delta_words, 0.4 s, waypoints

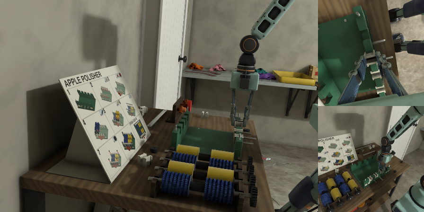R 322 302 1116, 0 100 0, 97 0 -23, 28. Base. Camera 400, 2 23 97, 100 -7 0

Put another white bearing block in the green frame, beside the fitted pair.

R right 1 down 18 away 1 tipaway 0 close 9
